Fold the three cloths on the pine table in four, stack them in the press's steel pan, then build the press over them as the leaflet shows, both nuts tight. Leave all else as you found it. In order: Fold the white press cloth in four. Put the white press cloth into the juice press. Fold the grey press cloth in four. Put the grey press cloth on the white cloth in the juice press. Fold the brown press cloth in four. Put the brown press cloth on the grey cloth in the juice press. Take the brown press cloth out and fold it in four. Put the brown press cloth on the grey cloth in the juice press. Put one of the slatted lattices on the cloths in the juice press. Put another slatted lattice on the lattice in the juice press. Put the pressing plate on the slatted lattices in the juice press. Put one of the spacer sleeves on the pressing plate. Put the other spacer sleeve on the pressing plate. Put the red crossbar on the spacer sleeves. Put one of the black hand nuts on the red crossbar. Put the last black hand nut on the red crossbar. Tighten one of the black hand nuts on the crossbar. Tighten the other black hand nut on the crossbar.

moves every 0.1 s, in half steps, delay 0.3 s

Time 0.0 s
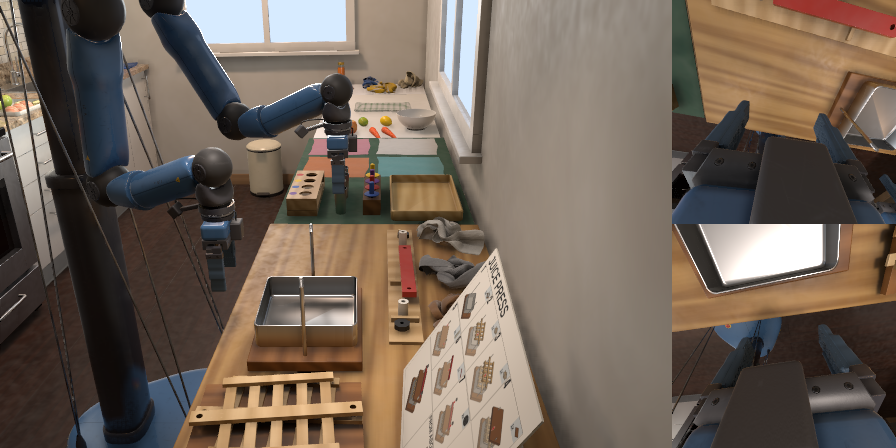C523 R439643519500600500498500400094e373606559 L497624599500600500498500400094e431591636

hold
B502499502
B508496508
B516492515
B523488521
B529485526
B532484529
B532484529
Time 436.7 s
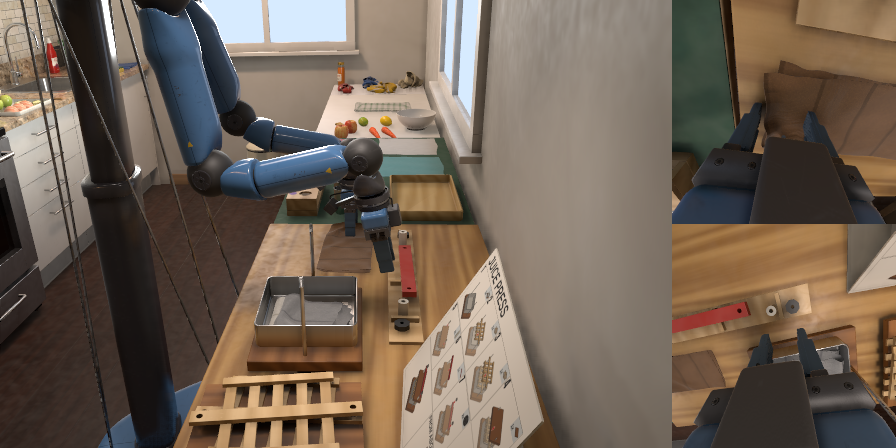C523 R522640522521598499489502401037e433595541 L505676646499600495489495401061e430592651

L496506484493500501490
L496506484492500500490
L496506487492500500494
L496506487490500501500
L496506487491500503490
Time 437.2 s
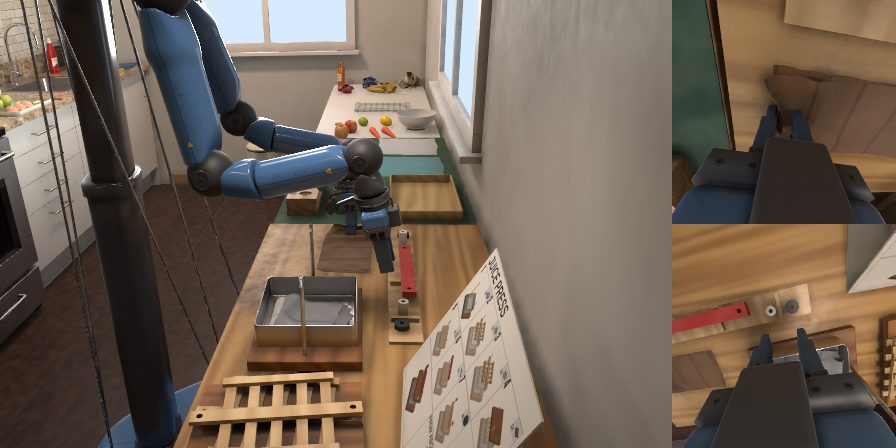C523 R522640522521598499489502401037e433595541 L505676643499600491489491401024e430592651

L496508487490500501500
L497506489490500501492
L497508489493500501492
L499506490
hold
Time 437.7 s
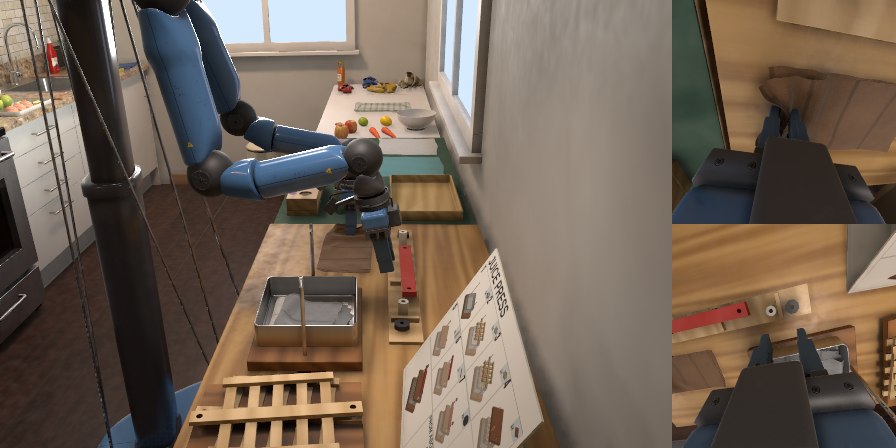C523 R522640522521598499489502401037e433595541 L505676642499599485489485402009e430592651

hold
hold
L499506496
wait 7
L499504496
L499500496500500500500
L499494496503500500500
L499488499504500499500
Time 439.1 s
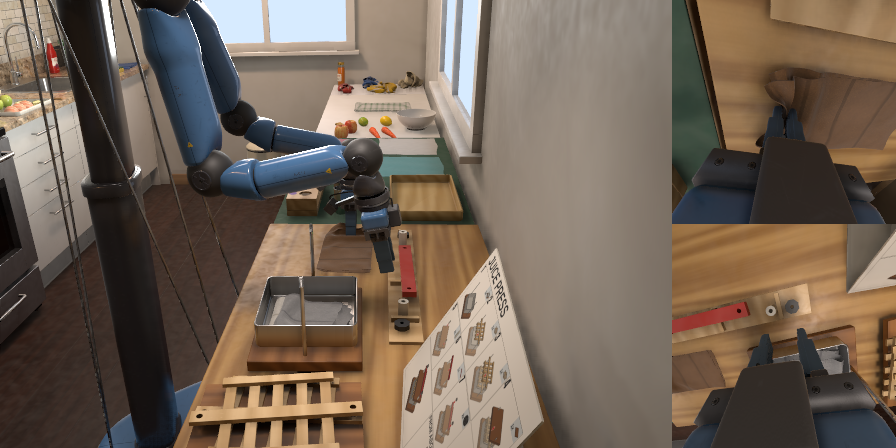C523 R522640522521598500489502401037e433595541 L505676641498599483489483402008e430592651

L500486500504500499500
L499486501504500499500
L499486501504500499500
L500486500503500500500
L501488499503500500500
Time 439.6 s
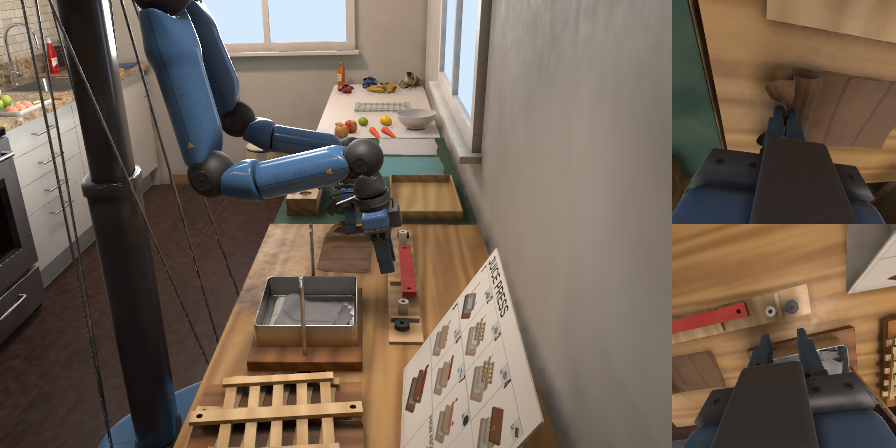C523 R522640522521598500489502401037e433595541 L504673640499599487488487402008e428593650

L500494500503500500500
L500498500
hold
hold
hold
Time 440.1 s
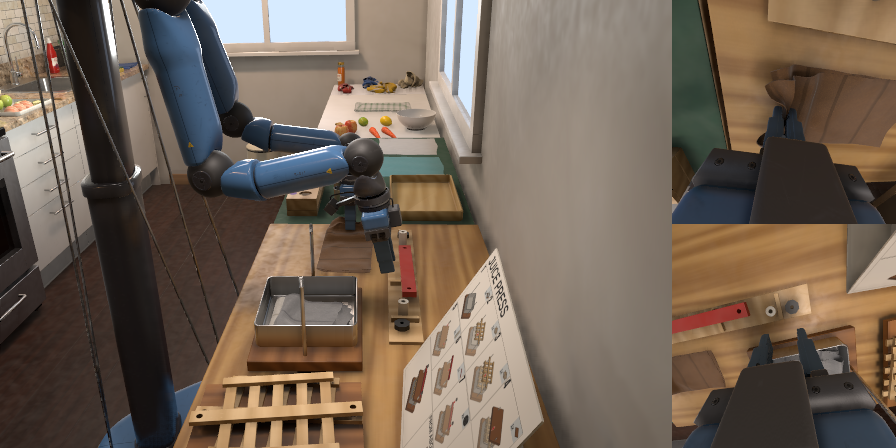C523 R522640522521598500489502401037e433595541 L504671640499599489488489401008e428593650

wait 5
L499488499
L497478497503498500500
L494470494504496499500
L495464489504496499500
L495462483504498501500
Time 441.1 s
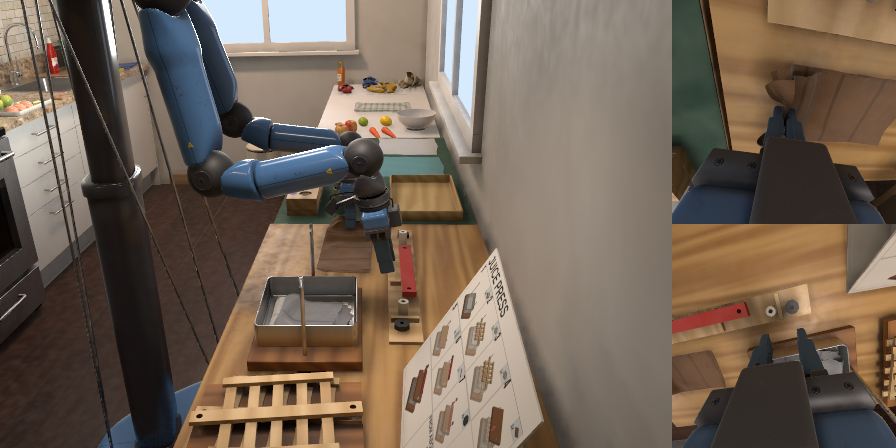C523 R522640522521598500489502401037e433595541 L504669640499599490489490401008e427593650

L496462479504498501500
L498464474503498500500
L496466470504500499500
L495470466506500500500
L495476463506500500500
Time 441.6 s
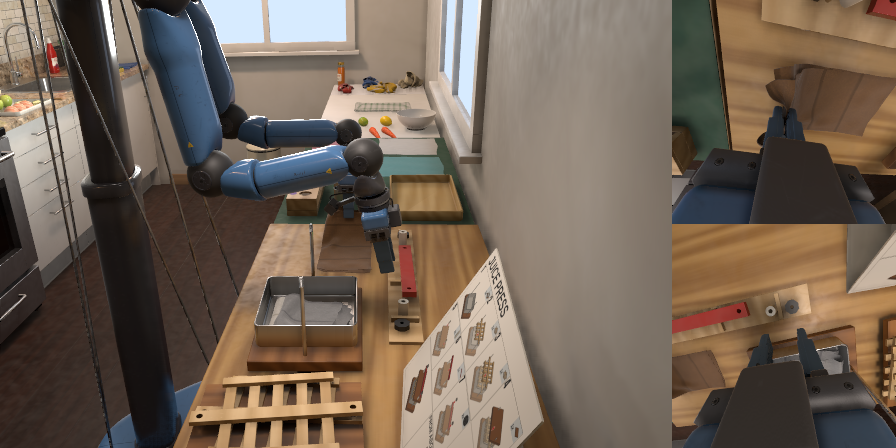C523 R522640522521598500489502401037e433595541 L503659636500600494491494401008e425594649

L498480460506500500500
L496484459506500500500
L497486456507500499500
L497492456507500499500
L497500456508500500500
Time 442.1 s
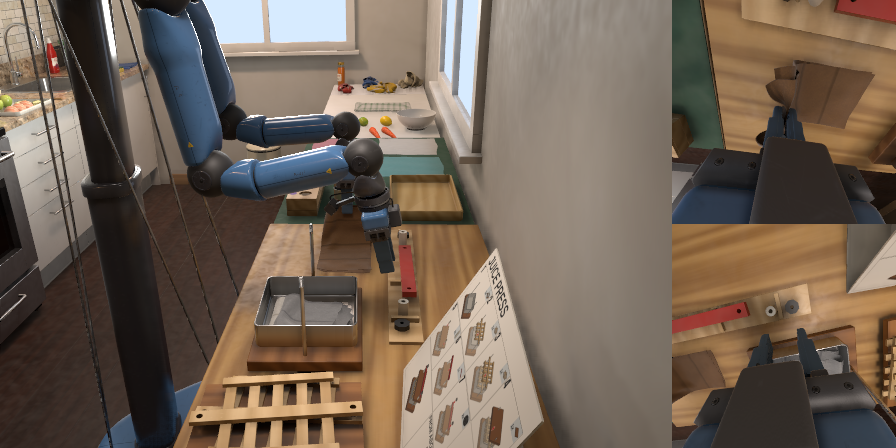C523 R522640522521598500489502401037e433595541 L502652626500600499492499400008e425593646

L495506457508500500500
L496510459508500500500
L496516459508500500500
L496520459507500499500
L496520462507500499500
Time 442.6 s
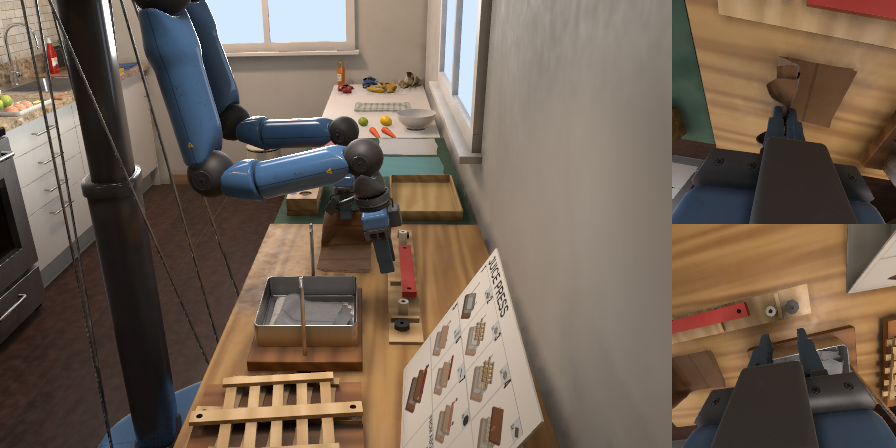C523 R522640522521598500489502401037e433595541 L501652612501600508492508401007e428592640

L496524465510500499500
L498528466510500499500
L495530469507500499500
L496530470507500499500
L498532469
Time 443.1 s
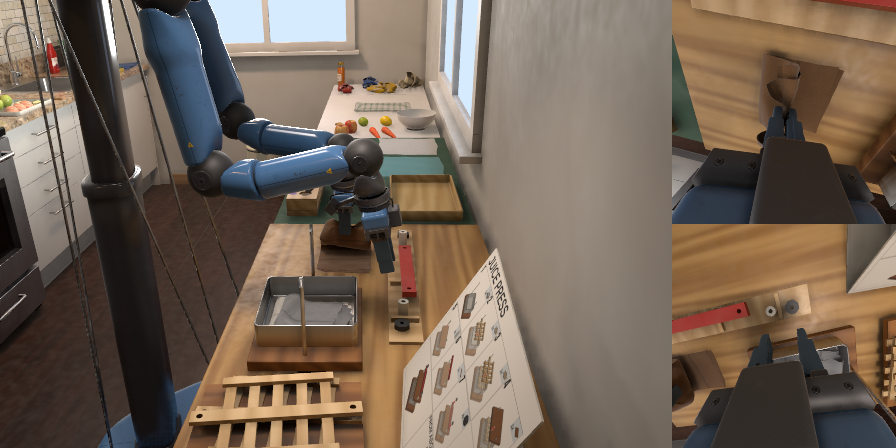C523 R522640522521598499489502401037e433595541 L501659602501598517492517402007e432589633

L498532469504500499500
L498530474
L498526480503500500500
L497520486
L499514487
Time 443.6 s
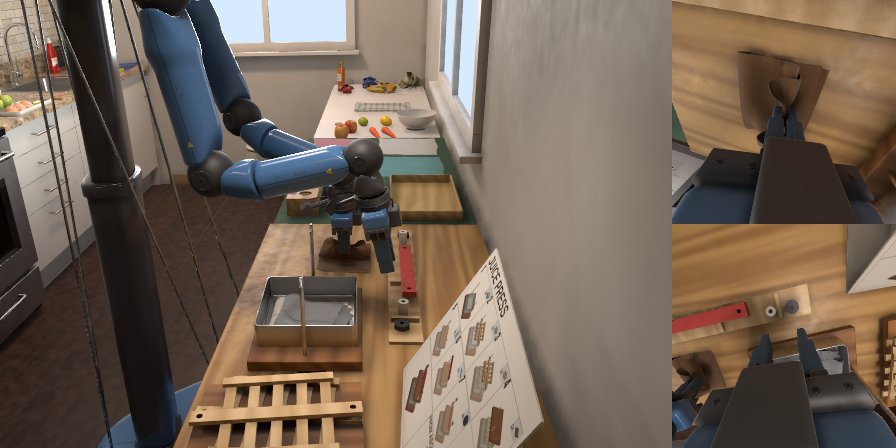C523 R522640522521598499489502401037e433595541 L500667594502597522492523403007e437586627

L499508493500502500500
hold
L500500500500500500500
L499500501
hold
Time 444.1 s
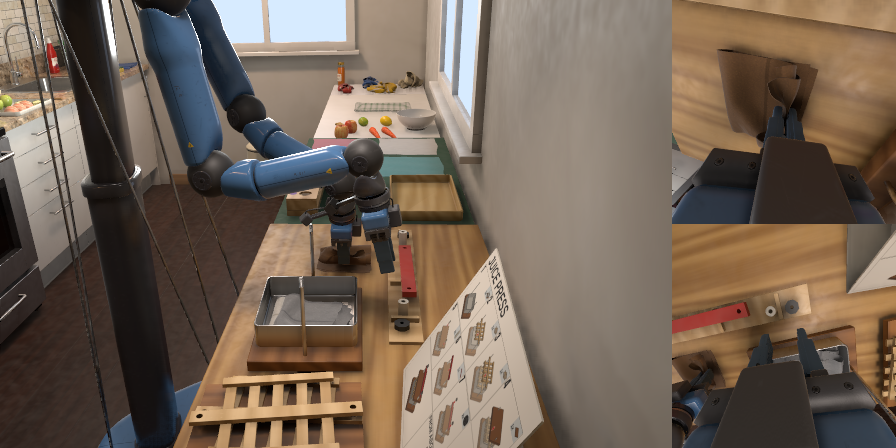C523 R522640522521598500489502401037e433595541 L500672591502597524491524403007e440583622

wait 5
L500500500501500499497
hold
hold
hold
L500500500500500500504
hold
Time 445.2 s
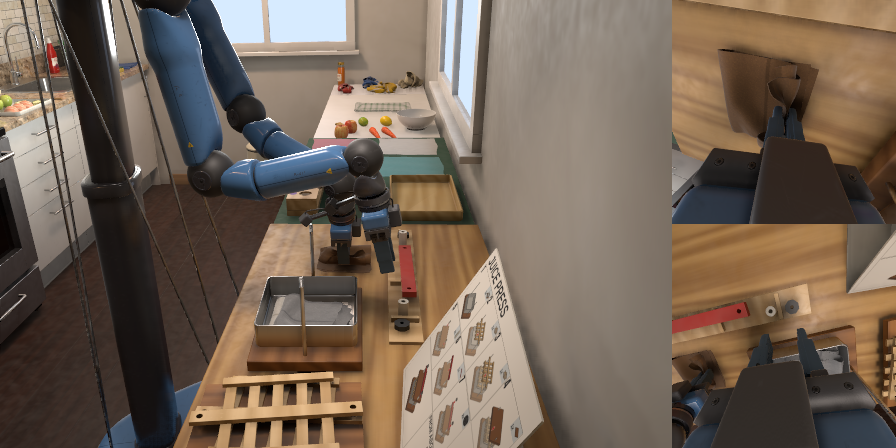C523 R522640522521598500489502401037e433595541 L500672591503597524492524403006e440583622

L499502499500500500512
L497502497
L497502497500500500517
L499502496499500501500
L497502491496500501518
L496500487494500500500
L495502483494500500515
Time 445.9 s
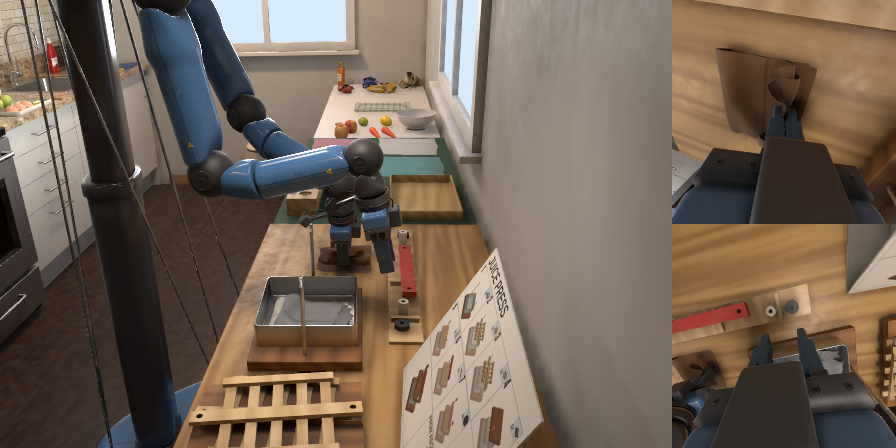C523 R522640522521598500489502401037e433595541 L499672591503597524492524403006e440583622

L495502477494500500500
L495500474493500501500
L493500473493500501500
L491502470492500500500
L491502470490500501500
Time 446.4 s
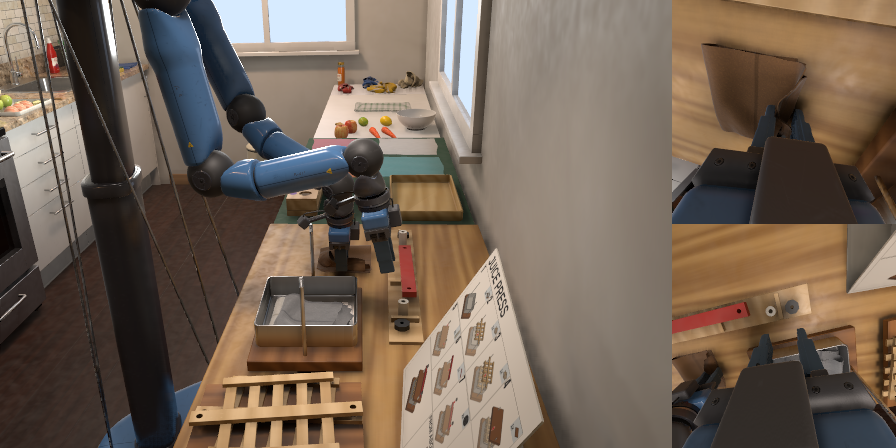C523 R522640522521598500489502401037e433595541 L498673587502598519492520402026e440583621

L491500473490500501500
L493498481492500500500
L496498490492500500500
L497488494490500501500
L499474501491500503500
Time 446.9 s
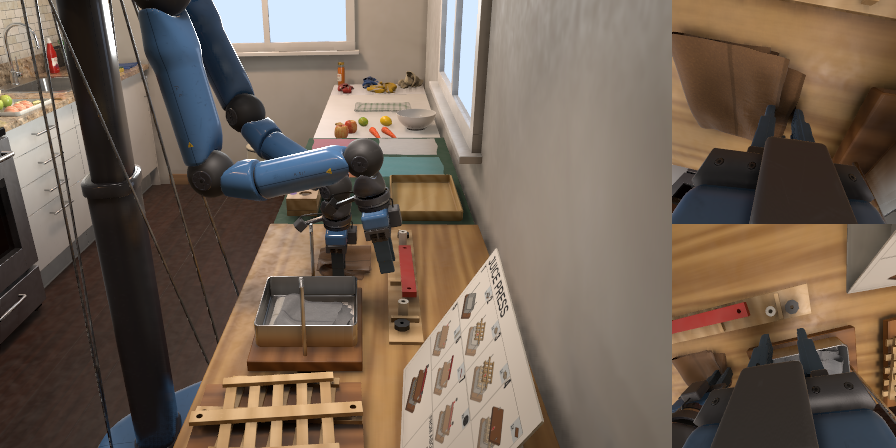C523 R522640522521598500489502401037e433595541 L496673579501599511491511401026e440582620

L500466506493500501500
L500464508493500501500
L500468508494500500500
L500476508497500500500
L500486506497500500500
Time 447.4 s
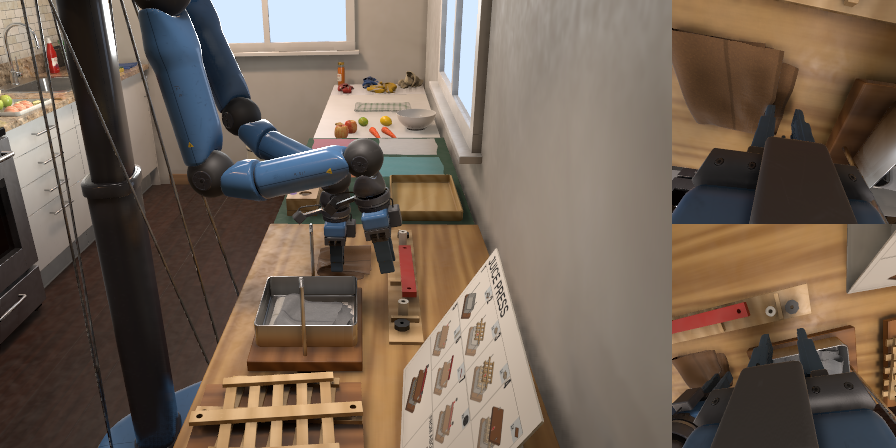C523 R522640522521598500489502401037e433595541 L496668578500600503491504400026e436585624

hold
hold
hold
hold
hold
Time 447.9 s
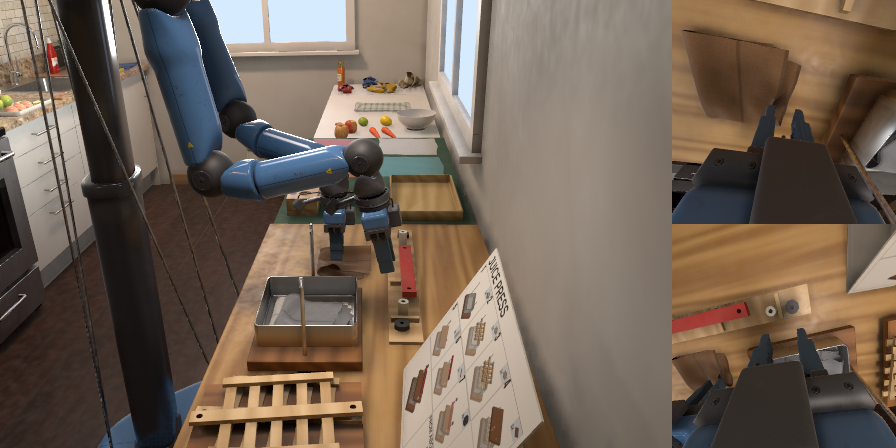C523 R522640522521598500489502401037e433595541 L495663579501600500491500400026e433588628

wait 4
L504488516500504500500
L508474531500508497500
L510464548501510496500
L514458561501514496497
L519456571500516494500
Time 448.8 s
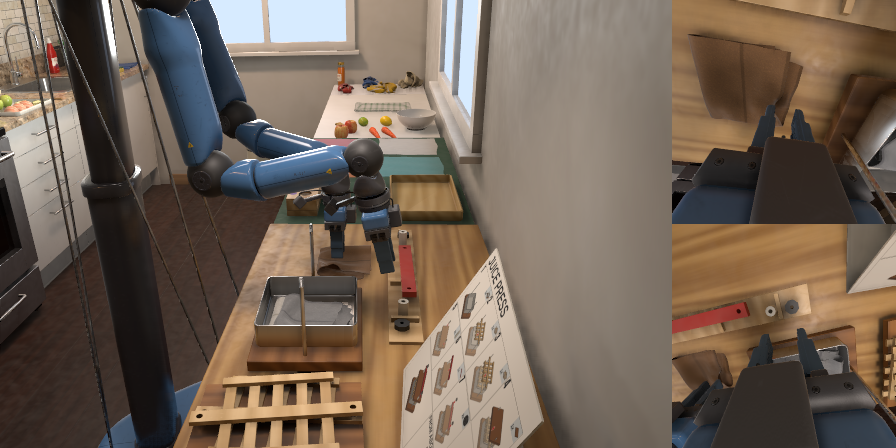C523 R522640522521598500489502401037e433595541 L496661581501600500489500401026e433588628

R499498504500500500503 L521458577502518493500
R498494518 L523462581503524492500
R498488535500500500505 L525464584504528490500
R496482554 L527468585504530490500
R493480571 L528470587504530490500
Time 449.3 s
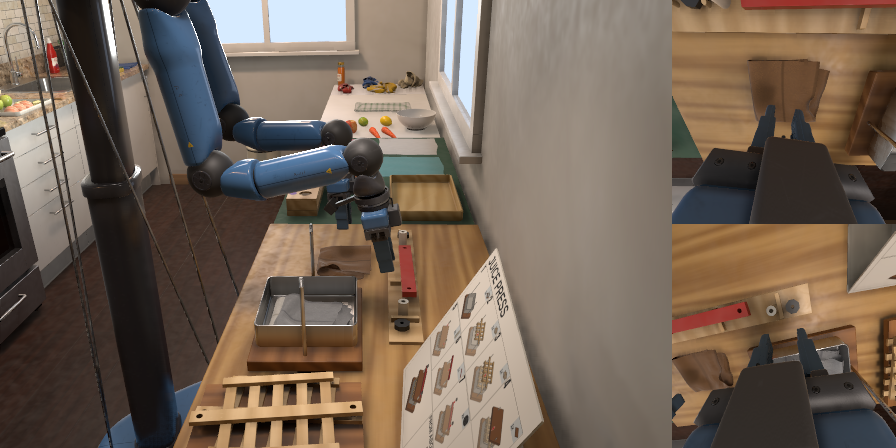C523 R522640524521598500489502401037e433595541 L502648602508600499471502404023e426592639

R493482579 L530474585504528490500
R491488580500500500505 L532478583504528490500
R489498583500500503500 L533482580506526489500
R489502586501498504503 L534484578506524489500
R486506589501496504500 L534486576507524490500
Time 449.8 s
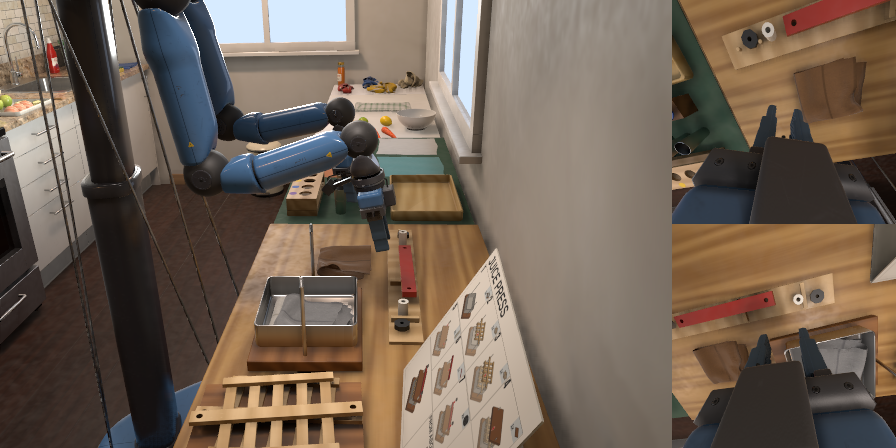C523 R521636540521598499489501401047e431595544 L509641623516599499448508415023e423594645

R481508593500496506500 L535486574507524490500
R480510594500496506500 L531490570506524492500
R481512593500496506505 L529494564506524492500
R480520589501496507500 L527498563507522490500
R479526587503494509500 L524498560507520490500
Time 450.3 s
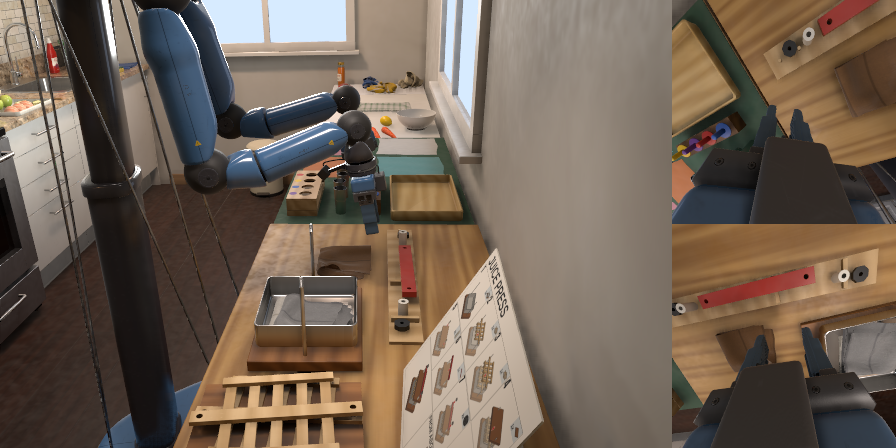C523 R516637568516599499492500400050e431595548 L519637647526597499429518432023e425593650

R477532586503494509500 L520498553507520493500
R475538580501496510503 L516500543507518493500
R475546575498496510500 L509500527506514494500
R475550566498498510500 L504498510503508497500
R475550555500498508500 L501498501
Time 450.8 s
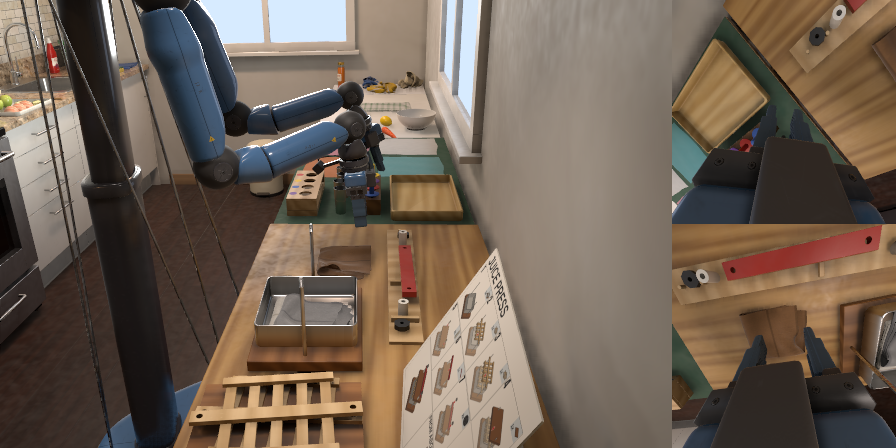C523 R510644590510600499496500400058e434595552 L525637661532595499419527447023e427593653

R475548543498500507500
R481542532497500506500
R487532521499500504500
R494516511
R497504503
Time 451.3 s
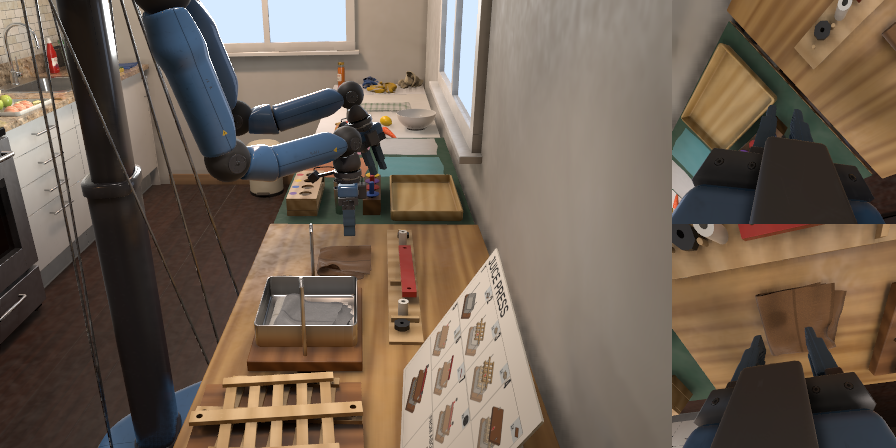C523 R503658606501600496497496400058e438593559 L526637664534594499417529452023e427593654

hold
hold
hold
hold
hold
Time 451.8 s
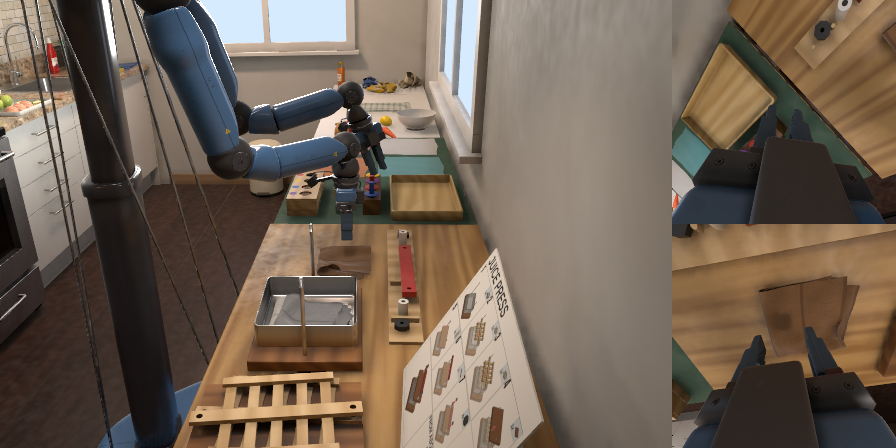C523 R502661608500600496497496400058e440592561 L526637663534594499417529452023e427593654

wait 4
R497508503
R496518507500502500496
R494526511500504500500
R494528511500504500495
R496528510
R497528506500502500500
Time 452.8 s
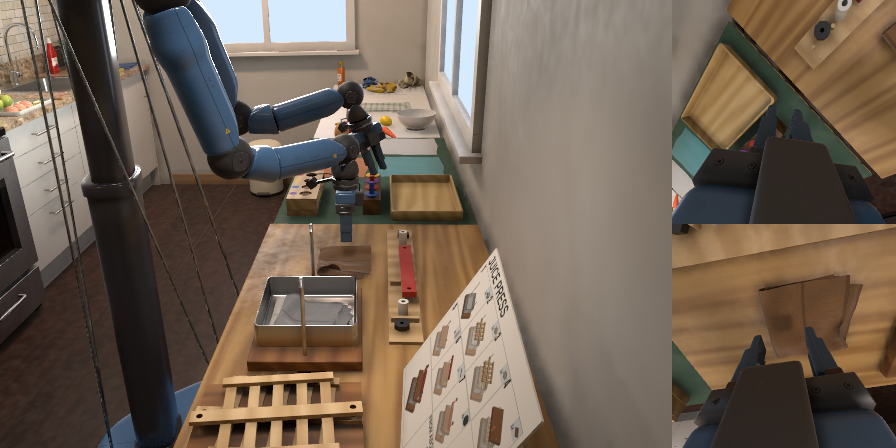C523 R501663608500600496497496400058e440592561 L526637663534594499417529452023e427593654

R499526501
R499522499
R499520499
R500520500
R501516501
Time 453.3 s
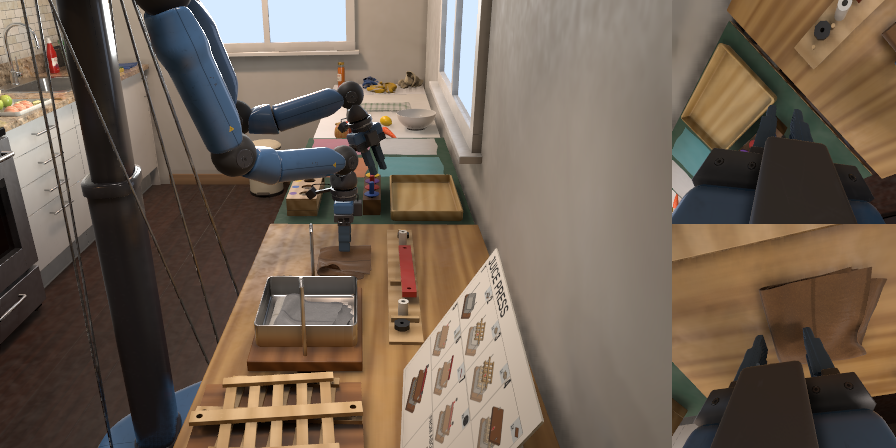C523 R500672610500600496494496400053e442591563 L526637664534594499417529452023e427593654

R499510501
R499506501
R499504499500500500494
R499504496
R499504493500500500488
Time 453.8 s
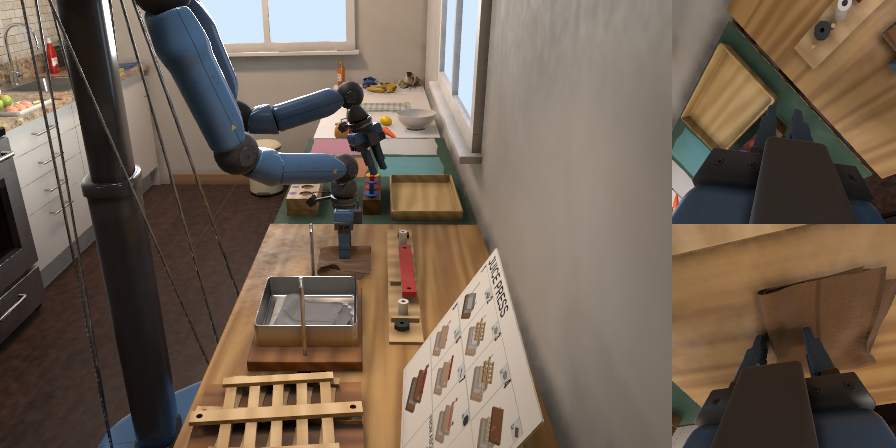C523 R500676610500600496494496400053e443591564 L526637663534594499417529452023e427593654

R499504493
R499506493500500500493
R497506491499500501500
R497506491499500501493
R499506490
